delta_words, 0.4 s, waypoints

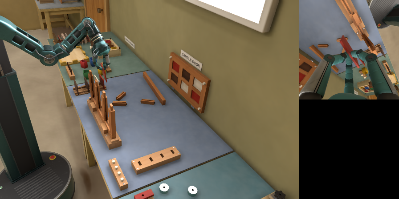R -231 642 1229, 5 100 7, -77 -1 63, 0, tips 0 -6 151, 12 7 152, -6 3 152. Base. Camera 939, 2 57 82, 100 -4 0

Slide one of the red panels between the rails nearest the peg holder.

R right 32 up 33 near 99 tipnear 2 ccw 2 tipleft 1 open 31t500525483i466481473m530483472 B500500500
